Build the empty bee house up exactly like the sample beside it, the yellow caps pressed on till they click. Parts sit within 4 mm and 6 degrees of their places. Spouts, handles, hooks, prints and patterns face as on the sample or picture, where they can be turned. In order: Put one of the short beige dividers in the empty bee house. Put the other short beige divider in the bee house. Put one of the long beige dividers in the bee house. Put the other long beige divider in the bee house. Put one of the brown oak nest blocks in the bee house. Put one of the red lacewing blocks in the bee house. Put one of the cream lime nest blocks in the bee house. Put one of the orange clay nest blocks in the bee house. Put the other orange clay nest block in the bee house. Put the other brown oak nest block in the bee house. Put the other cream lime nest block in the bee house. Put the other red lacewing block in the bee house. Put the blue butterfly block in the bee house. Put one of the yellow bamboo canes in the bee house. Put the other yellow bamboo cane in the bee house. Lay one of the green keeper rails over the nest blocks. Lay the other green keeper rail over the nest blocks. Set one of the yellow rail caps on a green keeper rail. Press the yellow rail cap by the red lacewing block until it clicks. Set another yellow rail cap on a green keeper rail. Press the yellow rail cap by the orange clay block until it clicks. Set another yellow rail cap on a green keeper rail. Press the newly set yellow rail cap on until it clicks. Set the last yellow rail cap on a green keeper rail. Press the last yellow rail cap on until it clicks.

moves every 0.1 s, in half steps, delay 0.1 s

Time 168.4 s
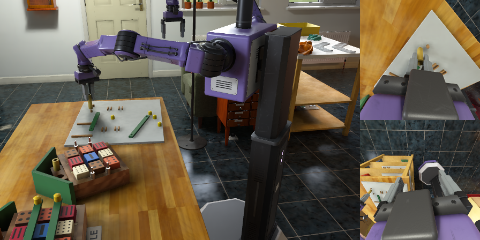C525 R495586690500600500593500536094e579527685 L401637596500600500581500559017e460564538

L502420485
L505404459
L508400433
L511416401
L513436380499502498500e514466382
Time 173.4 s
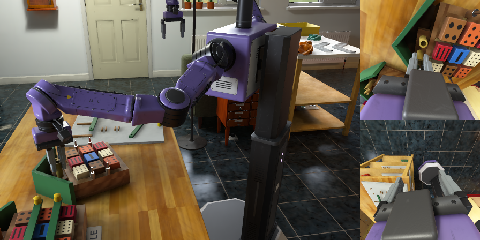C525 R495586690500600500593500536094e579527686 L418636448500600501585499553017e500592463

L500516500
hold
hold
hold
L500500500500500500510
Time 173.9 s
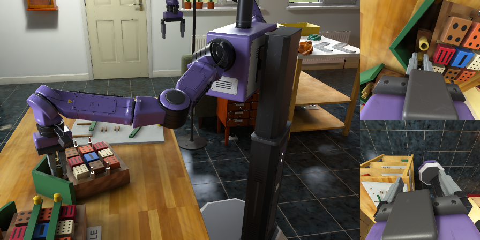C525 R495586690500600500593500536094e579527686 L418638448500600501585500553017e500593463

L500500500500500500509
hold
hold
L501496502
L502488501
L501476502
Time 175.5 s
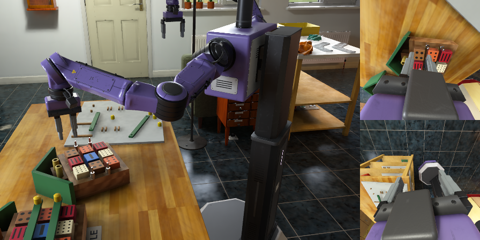C525 R495586690500600500593500536094e579527686 L418623482500600498591500541032e496585463

L500502639498522499500
L500502639499522498500
L500502639499522498500
L499502640498522499500
L499500640498520499500
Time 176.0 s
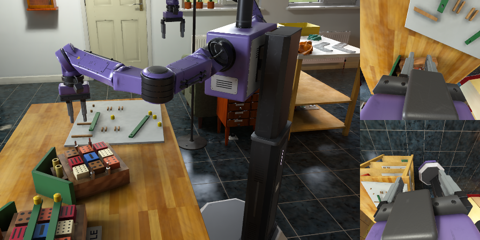C525 R495586690500600500593500536094e579527686 L417623511501600495597500526032e486571469

L498500638498518499500
L499502634500516500500
L499506625500514500500
L500512608500512500500
L500516587500510500500e465478560
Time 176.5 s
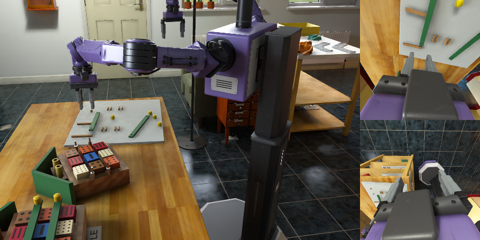C525 R495586690500600500593500536094e579527686 L417624539501600493599500514032e473556485

L498518559
L497516534
L498512515502502501500
hold
hold
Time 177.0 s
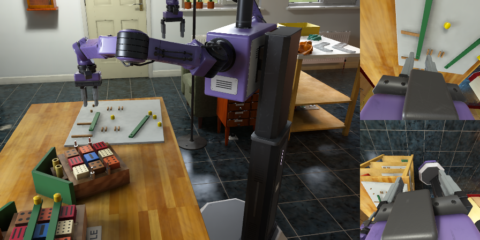C525 R495586690500600500593500536094e579527686 L417627549501600493599500510032e470555490

hold
L500508500
L500518500
L499540498
L499558498
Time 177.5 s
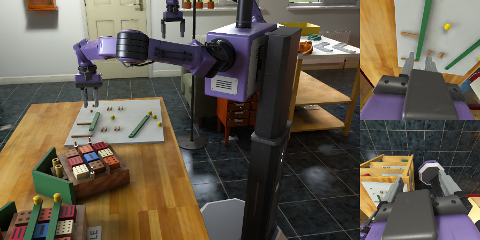C525 R495586690500600500593500536094e579527686 L417629549501600493600500510032e470556491

L499570498
L500574500
L500566500
L500552500
L500536500
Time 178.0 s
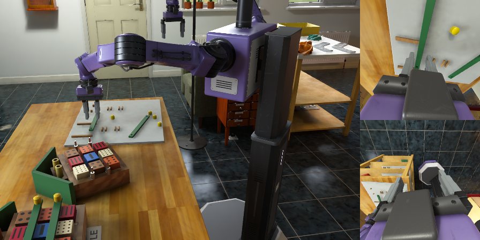C525 R495586690500600500593500536094e579527686 L417643549501600493600500510032e467560493

L500526500
L500514500
hold
hold
L500500500500500500468
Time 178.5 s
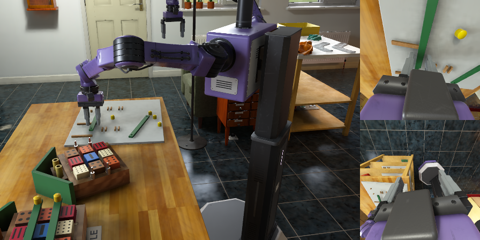C525 R495586690500600500593500536094e579527686 L417648549501600493600500510032e467560494

hold
hold
hold
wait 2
L502490499
L502476499e505498490
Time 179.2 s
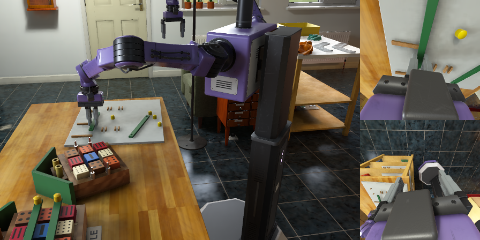C525 R495586690500600500593500536094e579527686 L417648549501600493600500510015e467560494

L503450497500498500500e510490485
L503428489500496500500e518486474
L511412466500494500500e530488454
L520408440502490499500e545500431
L529420413502488499500e558524413
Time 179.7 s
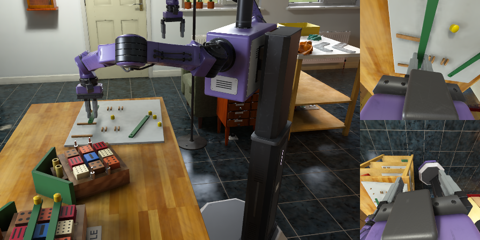C525 R495586690500600500593500536094e579527686 L418635546500600494599501512015e472559486

L536438394502484499500
L540460380502482499500
L543476375502482499500
L545488375500480500500
L545496373499480498500
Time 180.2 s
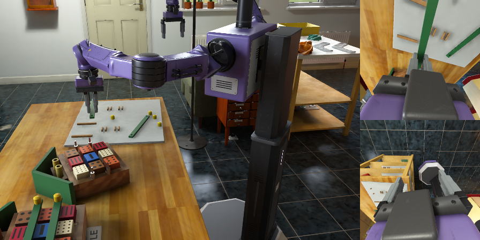C525 R495586690500600500593500536094e579527686 L426624523500600497597501524015e489576466

L544500371500480500500
L544502371502480499500
L544502371500478500500
L543502369500478500500e584542480
L543502369500480500500e583518478
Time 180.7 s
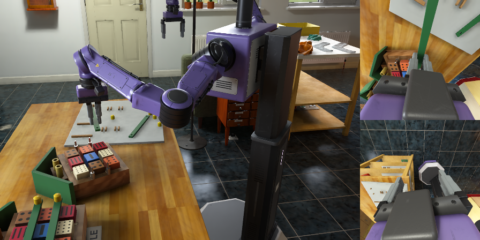C525 R495586690500600500593500536094e579527686 L435623496500600499593500538015e507595460

L543502369500482500500e583502478
L543502375500484500500e574496483
L539504383500486500500e567494487
L534510401500488500500e552494491
L527514419
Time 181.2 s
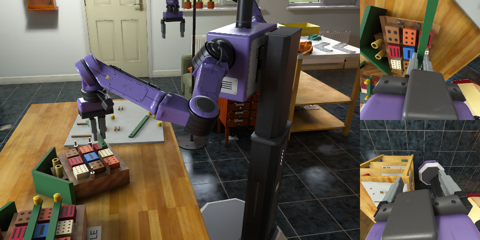C525 R495586690500600500593500536094e579527686 L444624470500600500587500549015e523596457

L518518447499494498500
L510516470
L504512486
hold
hold
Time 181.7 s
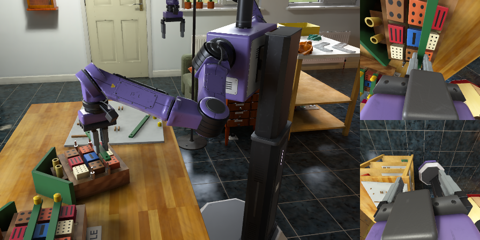C525 R495586690500600500593500536094e579527686 L447627461500600500585500552015e526597457

hold
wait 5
L501506502
L501512502
L501518502
L500520500
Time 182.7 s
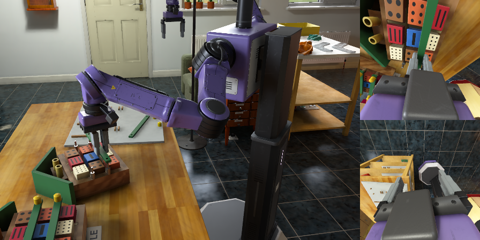C525 R495586690500600500593500536094e579527686 L447629461500600500585500552015e527598457

L500522500
L500522500
L500520500501500502500
L502518499
hold
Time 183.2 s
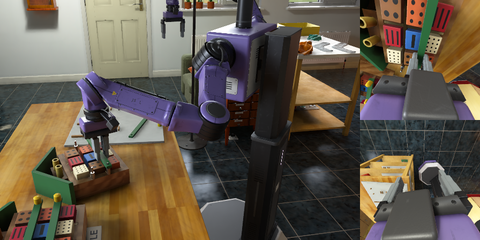C525 R495586690500600500593500536094e579527686 L447633461500600500586500552015e527601458

hold
L500502500
hold
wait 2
L500500500500500500510
L500500500500500500508
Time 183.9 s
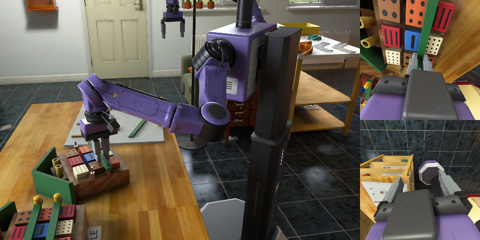C525 R495586690500600500593500536094e579527686 L447634461500600500585500552025e528601459

hold
hold
L501492502
L501482502
L504472513500502500500
L509462537500506500500e498480492
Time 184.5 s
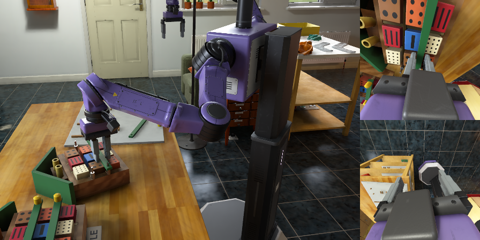C525 R495586690500600500593500536094e579527686 L447633461500600500585500552023e528600458

L514460569500512500500e498478492
L519466601500520500500e496478493
L522476621500530500508e492478494
L525486632499536498500e484480494
L527492636499540498500e474484497
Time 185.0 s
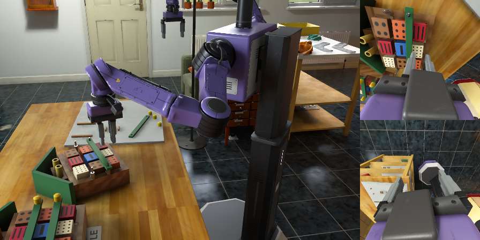C525 R495586690500600500593500536094e579527685 L450626479499600500592501540031e527595457

L527498638502544499500
L527500636502546499500
L527502636502546499500
L527500636500546500500
L527500638502546499500
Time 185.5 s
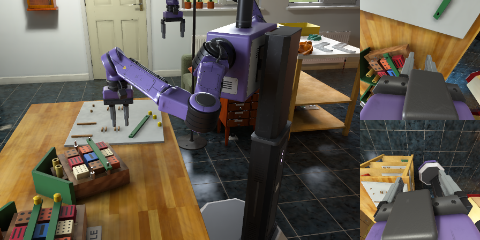C525 R495586690500600500593500536094e579527686 L455625508500600499600500509031e516591457

L526502634502542499500
L525504630502538499500
L522508614502530499500
L519512596502522499500
L514516571502516499500
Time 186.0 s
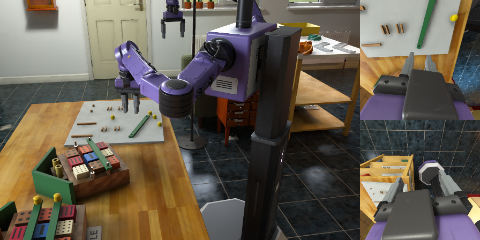C525 R495586690500600500593500536094e579527686 L460626534500600499598500482031e497581462

L509518545
L503516524502506501500
hold
hold
L501500502500500500500
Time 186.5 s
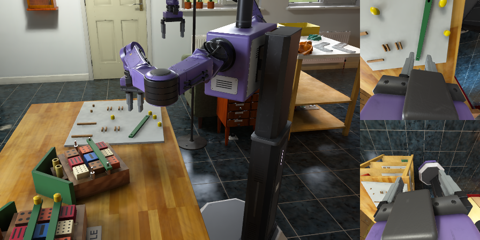C525 R495586690500600500593500536094e579527686 L462629542500600500597500476031e492578464

hold
hold
L499508498
L499520498
L501540498500498500500
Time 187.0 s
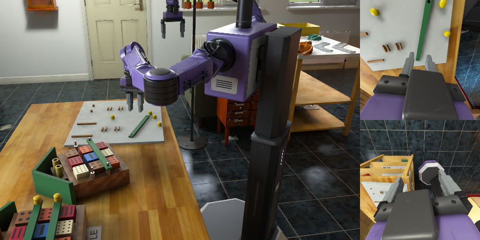C525 R495586690500600500593500536094e579527686 L462630542500600500597500476031e492578464

L501558498
L501572498
L499576498
L500566500
L500552500
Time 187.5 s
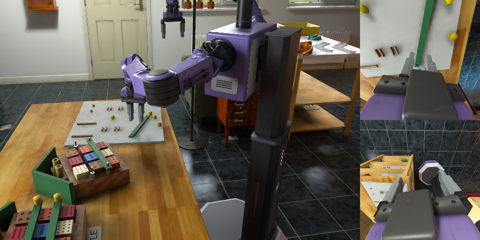C525 R495586690500600500593500536094e579527686 L462643542500600499597500477031e492578465

L500538500
L500526500
L500516500
hold
hold
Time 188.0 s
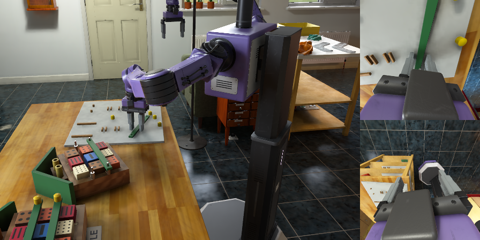C525 R495586690500600500593500536094e579527686 L462650542500600500597500477031e491578465

L502500499500500500469
hold
hold
L500498500
hold
hold
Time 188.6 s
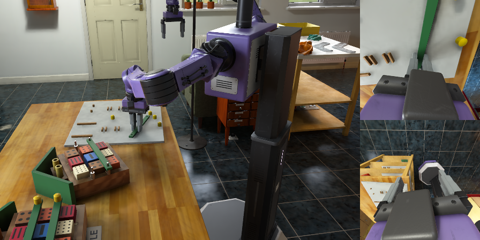C525 R495586690500600500593500536094e579527686 L462650542500600500597500477015e491578465

hold
L501490502
L500476500
L500452500
L499428496500498500500
L494408479500494500500
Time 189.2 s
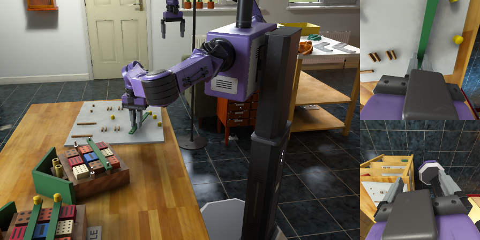C525 R495586690500600500593500536094e579527686 L462643542500600500597500477015e492578464

L487400456500488500500
L478412425499480498500
L471430400499476498500
L466454383499470498500
L464470375498468501500
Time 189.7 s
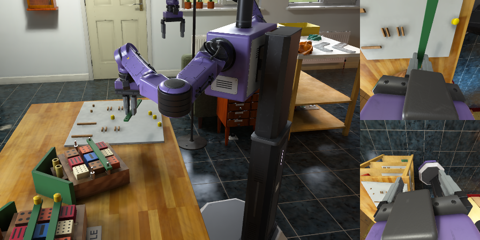C525 R495586690500600500593500536094e579527686 L457626527500600501600500490015e505586459

L463484371498464499500e568536485
L461492370498462499500e559532489
L460498368498462501500
L460500368498460501500
L462502367498460501500
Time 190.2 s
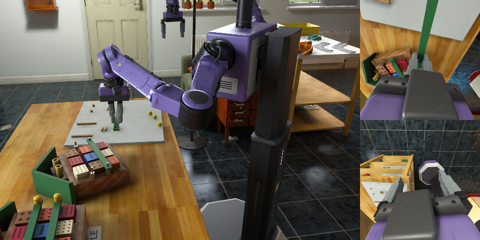C525 R495586690500600500593500536094e579527686 L449623500500600501599500517015e518592457

L462500367498462501500
L462500367498464501500e511510501
L462502369498466501500e501508502
L464504373498470501500e493510504
L466506383498474501500e487506504
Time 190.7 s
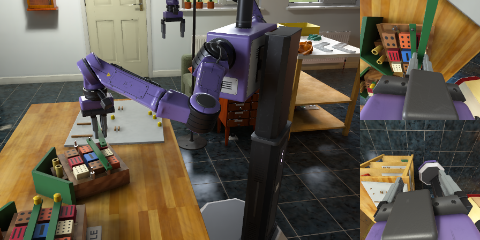C525 R495586690500600500593500536094e579527686 L441624472500600501591500542015e520594457

L471510400498480501500e483508505
L477514419498484501500
L485518446498490501500
L491518467498494501500
L496512485
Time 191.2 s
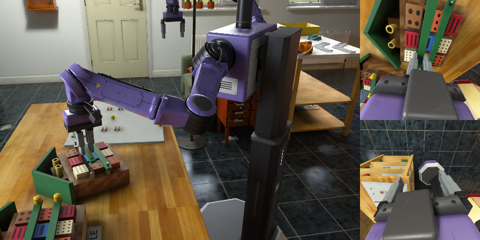C525 R495586690500600500593500536094e579527685 L436626456500600500586500551015e517595458

hold
hold
hold
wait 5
L500508500
L502514501
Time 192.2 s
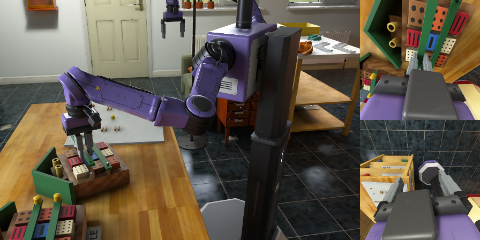C525 R495586690500600500593500536094e579527685 L436627456500600500586501552015e517596458

L502520501
L501520502
L500522500
L500522500
L500520500
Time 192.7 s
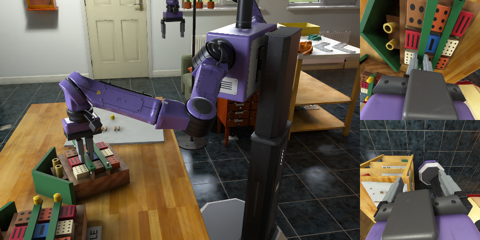C525 R495586690500600500593500536094e579527685 L436632456500600500586500552015e518598458

L500518500
hold
hold
hold
L502494499
L500486500
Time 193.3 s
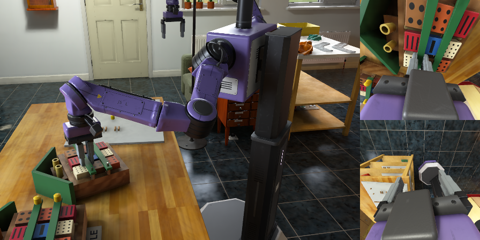C525 R495586690500600500593500536094e579527685 L436634456500600500586501552015e518598459

L500474500
L500464500501500498500e491486498
L500466500
L500474500
hold
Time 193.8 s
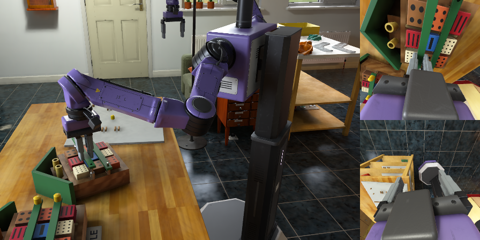C525 R495586690500600500593500536094e579527686 L436628456500600500586499552015e517596458

hold
hold
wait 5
L502498499493500498500
L502498499488500495500
hold
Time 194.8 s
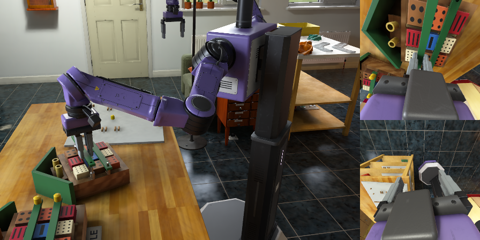C525 R495586690500600500593500536094e579527686 L437627455502600497586500552015e517595458

hold
hold
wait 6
L500506500
L500512500
L500518500
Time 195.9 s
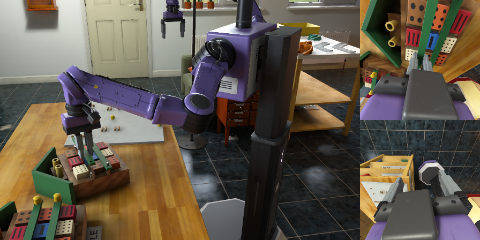C525 R495586690500600500593500536094e579527686 L437628455503600495586500552015e516594458

L500520500
L499522498
L500522500
L500520500
L500516500
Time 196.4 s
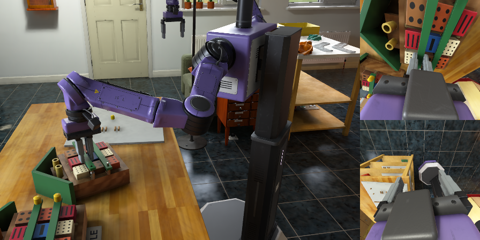C525 R495586690500600500593500536094e579527686 L437632455503600495586500552015e517596458

L502512499
hold
L501508498495500497500
hold
hold
